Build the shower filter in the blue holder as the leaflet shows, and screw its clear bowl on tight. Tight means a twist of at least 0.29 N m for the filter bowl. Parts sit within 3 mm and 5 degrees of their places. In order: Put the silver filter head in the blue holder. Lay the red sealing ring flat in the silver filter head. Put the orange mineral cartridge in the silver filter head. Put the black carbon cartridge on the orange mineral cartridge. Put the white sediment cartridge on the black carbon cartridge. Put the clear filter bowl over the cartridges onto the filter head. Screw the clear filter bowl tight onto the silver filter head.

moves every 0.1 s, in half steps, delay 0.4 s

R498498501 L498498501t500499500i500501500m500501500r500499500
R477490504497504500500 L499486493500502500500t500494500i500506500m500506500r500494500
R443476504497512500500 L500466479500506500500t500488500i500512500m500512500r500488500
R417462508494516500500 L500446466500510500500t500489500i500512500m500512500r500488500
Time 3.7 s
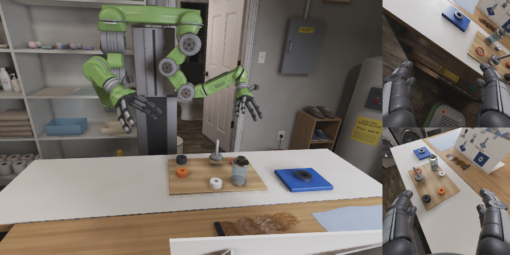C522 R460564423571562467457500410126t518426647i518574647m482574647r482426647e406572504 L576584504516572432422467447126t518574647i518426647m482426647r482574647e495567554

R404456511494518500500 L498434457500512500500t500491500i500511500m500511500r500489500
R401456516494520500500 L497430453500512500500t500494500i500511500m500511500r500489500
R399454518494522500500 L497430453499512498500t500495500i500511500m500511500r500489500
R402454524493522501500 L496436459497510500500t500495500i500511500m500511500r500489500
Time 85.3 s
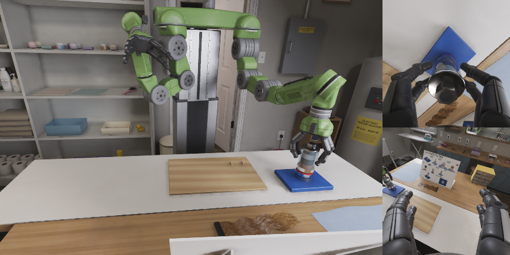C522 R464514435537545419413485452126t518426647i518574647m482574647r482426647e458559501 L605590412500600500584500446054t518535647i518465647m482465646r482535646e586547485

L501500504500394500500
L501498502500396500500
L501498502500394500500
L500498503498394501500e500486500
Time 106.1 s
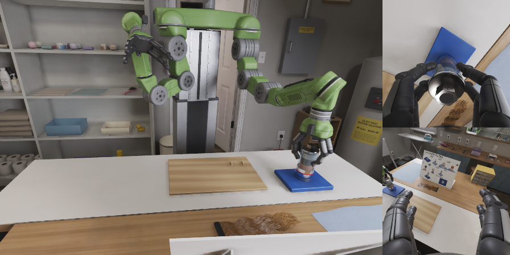C522 R464514435537545419413485452126t518426647i518574647m482574647r482426647e457559501 L606592412500600500554500416036t519526646i518473646m482473646r482528646e587550484

L500496503500504500500
L500496503500512500500
L501496502500520500500
L500496503500526500500
L500496503500526500500
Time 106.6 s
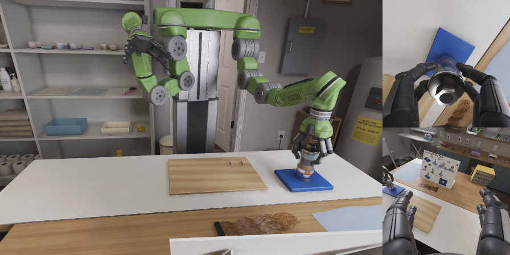C522 R464514435537545419413485453126t518426647i518574647m482574647r482426647e457559501 L605592412500600500552500415036t519526646i518473646m482473646r482528646e587550484

L500496503499518498500
hold
hold
hold
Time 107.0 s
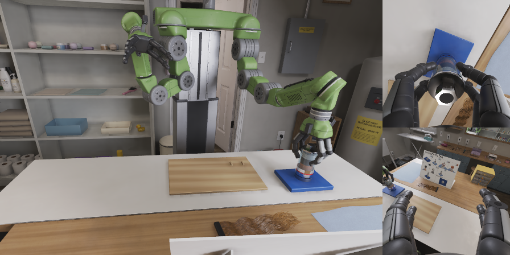C522 R464514435537545419413485452126t518426647i518574647m482574647r482426647e457559501 L605592412500600500539500408036t520526646i518473646m482473646r482528646e587551484

hold
L501496502500504500500
L501494502
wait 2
Lt499495499i500510498m500509498r500490498
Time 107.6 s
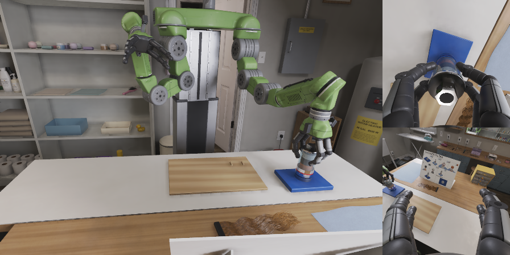C522 R464514435537545419413485452126t518426647i518574647m482574647r482426647e457559501 L605592412500600500537500407036t520526646i518473646m482473646r482528646e587551484

L500494503500502500500t500501500i500501500m500501500r500500501
Li500499500m500499500r500501500
L501496502500500500500t500501500i500499500m500498500r500501500
Lt500502500i500499500m500498500r500502500
L500498503t500503500i500498500m500498500r500503500
L500498503500500500500t499510500i500491500m500491500r500508500
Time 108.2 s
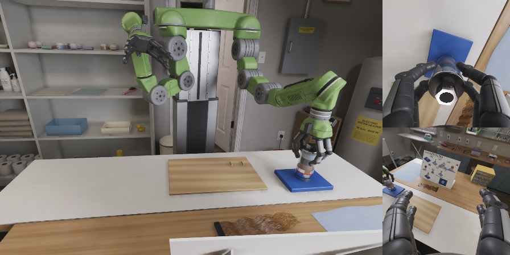C522 R464514435537545419413485452126t518426647i518574647m482574647r482426647e457559501 L605591412500600500538500407040t520527646i518471646m482472646r482529647e587551484

Lt499514501i500486500m500484500r500512500
Li500489500m500488500
hold
hold
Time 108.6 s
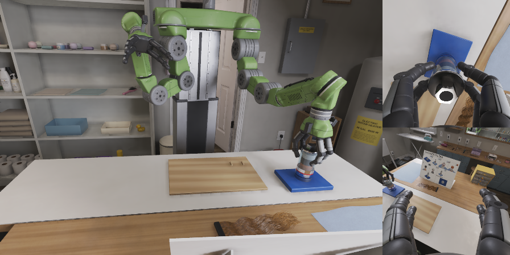C522 R464514435537545419413485453126t518426647i518574647m482574647r482426647e457559501 L605591412500600500538500407047t520531646i518468647m482469646r482532647e587550484

hold
L500500503
hold
L500500503
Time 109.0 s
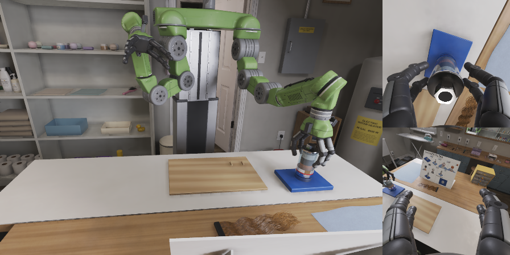C522 R464514435537545419413485452126t518426647i518574647m482574647r482426647e457559501 L606591412500600500538500408069t519543647i518458647m482457646r482542647e587550484

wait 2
L500478503
L500454503499500498500
L500426503
L495412504497500500500
L480410504489504499500
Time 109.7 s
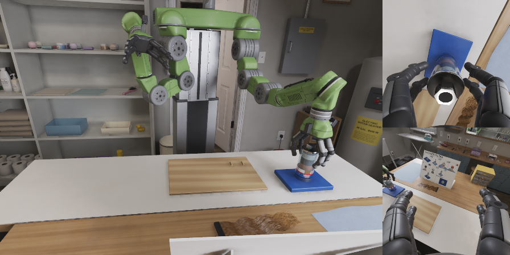C522 R464514435537545419413485452126t518426647i518574647m482574647r482426647e457559501 L605591412500600500538500408069t519543647i518458647m482457646r482542647e587550484

L461420507479508497500
L447442509470512496500
L441462508468512496500
L437478506465512496500
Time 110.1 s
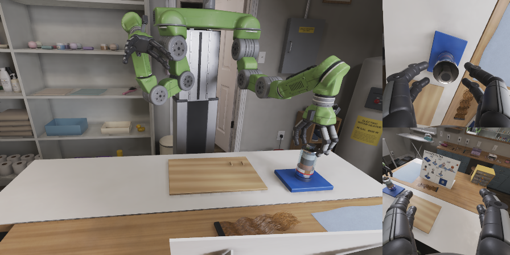C522 R464514435537545419413485453126t518426647i518574647m482574647r482426647e457559501 L605576412501600498538497407069t519543647i518458647m482457646r482542647e586540484

L439486505465512496500
L440494507465512496500
L440496507468512496500
L443498507468512496500
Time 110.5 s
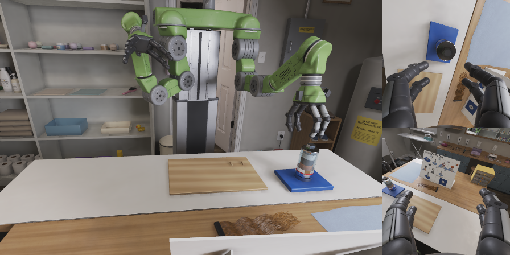C522 R464514435537545419413485452126t518426647i518574647m482574647r482426647e457559501 L594564412503597476530476408069t519543647i518458647m482457646r482542647e580548492

L448498507470512496500
L468500506482508497500
hold
hold
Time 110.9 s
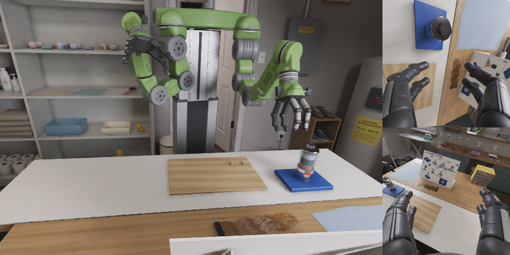C522 R464514435537545419413485452126t518426647i518574647m482574647r482426647e457559501 L580563413504588452521452415069t519543647i518458647m482457646r482542647e573562500

hold
hold
hold
hold
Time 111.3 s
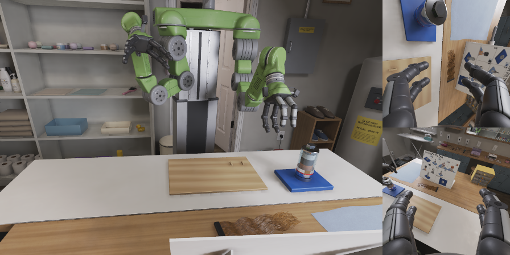C522 R463514435537545419413485453126t518426647i518574647m482574647r482426647e457559501 L575563413503582442516443420069t519543647i518458647m482457646r482542647e572566503

hold
hold
hold
hold
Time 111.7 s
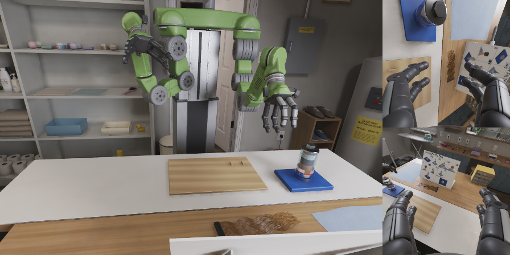C522 R464514435537545419413485452126t518426647i518574647m482574647r482426647e457559501 L575563413503582443516443419069t519543647i518458647m482457646r482542647e572566503

hold
hold
hold
hold
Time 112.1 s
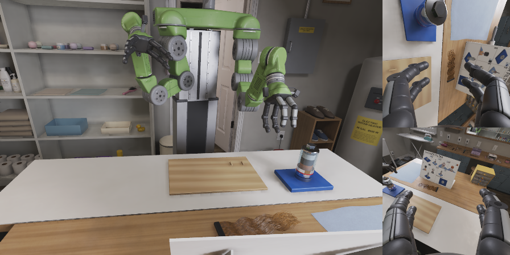C522 R464514435537545419413485452126t518426647i518574647m482574647r482426647e457559501 L575563413503582443516443419069t519543647i518458647m482457646r482542647e572566503

hold
hold
hold
hold
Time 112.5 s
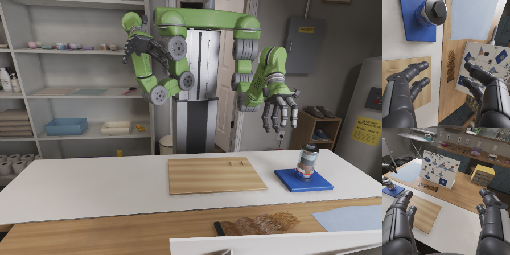C522 R464514435537545419413485452126t518426647i518574647m482574647r482426647e457559501 L575563413503582443516443419069t519543647i518458647m482457646r482542647e572566503

done
